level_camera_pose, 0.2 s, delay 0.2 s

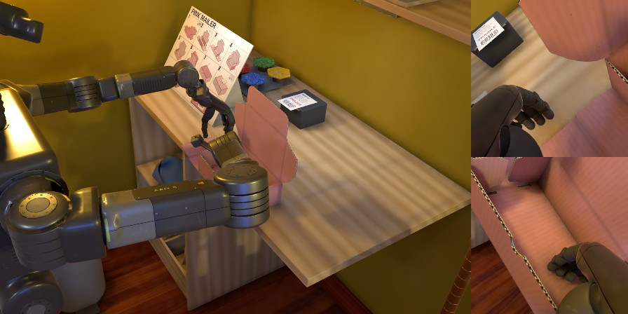R 25 871 1019, -13 98 -13, 57 18 80, 80, tips 15 -1 124, 21 94 126, 4 94 125, -13 95 122, -28 96 107. L -26 859 1325, -3 99 -15, -94 -8 -34, 60, tips 15 -9 125, 21 -84 126, 4 -84 126, -12 -85 122, -27 -87 109. Base. Camera 1797, 2 58 81, 100 -4 0
R506718505487598487557518580080t500500500i500500500m500500500r500500500l500500500 L493715581497599485406492466060t500500500i500500500m500500500r500500500l500500500 B500500500

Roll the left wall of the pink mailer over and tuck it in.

R506719505486598486557520580084m499510501r500501500l500501500 L495720580495599487406491466060i500499500
